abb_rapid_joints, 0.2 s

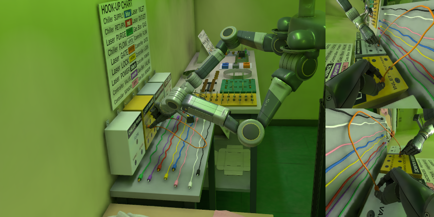R joints 29 90 -131 68 30 13 9, 649 -104 86, 72 3 -70, -5 100 0, 0, tips 15 36 124, 17 57 125, 7 45 63, -10 43 56, -22 42 51. L joints 35 47 -46 74 66 -62 -96, 649 164 155, 70 1 -71, -1 100 0, 0, tips 15 -36 124, 17 -57 126, 7 -45 62, -10 -43 56, -22 -42 51. Torso joints 648. Base. Camera 266 1499 730, 23 -91 -34, -97 -21 -8
T_ROB_R: MoveAbsJ [28.8,89.6,-131.2,68.2,29.9,13.3,8.7], vmax, fine, tool0;
T_ROB_R: g_MoveTo 0.3;
T_ROB_R: Set_thumb [15.1,35.5,123.9];
T_ROB_R: Set_index [16.6,56.7,125.5];
T_ROB_R: Set_middle [6.5,45.1,63.0];
T_ROB_R: Set_ring [-10.1,43.3,55.8];
T_ROB_R: Set_little [-21.9,41.6,50.9];
T_ROB_L: MoveAbsJ [35.3,47.4,-46.4,74.2,66.1,-62.2,-96.4], vmax, fine, tool0;
T_ROB_L: g_MoveTo 0.3;
T_ROB_L: Set_thumb [14.8,-35.9,123.9];
T_ROB_L: Set_index [16.9,-57.0,126.1];
T_ROB_L: Set_middle [6.8,-45.4,62.2];
T_ROB_L: Set_ring [-10.1,-43.3,55.7];
T_ROB_L: Set_little [-22.0,-41.8,50.7];
Set_torso [647.6];
Set_base [0.0,0.0,0.0];

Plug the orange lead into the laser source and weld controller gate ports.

T_ROB_R: MoveAbsJ [27.2,89.6,-132.2,65.0,30.1,14.9,10.0], vmax, fine, tool0;
T_ROB_R: g_MoveTo 0.6;
T_ROB_R: Set_thumb [19.1,71.7,105.2];
T_ROB_R: Set_index [23.0,22.3,105.4];
T_ROB_R: Set_middle [6.4,45.1,62.9];
T_ROB_R: Set_ring [-10.2,43.4,55.6];
T_ROB_R: Set_little [-22.2,41.6,51.3];
T_ROB_L: MoveAbsJ [34.3,48.9,-46.2,71.2,67.2,-60.9,-97.7], vmax, fine, tool0;
T_ROB_L: g_MoveTo 0.0;
T_ROB_L: Set_thumb [20.1,-72.3,105.0];
T_ROB_L: Set_index [22.9,-21.8,105.9];
T_ROB_L: Set_ring [-10.2,-43.5,55.6];
T_ROB_L: Set_little [-21.6,-41.8,50.7];
Set_torso [646.2];
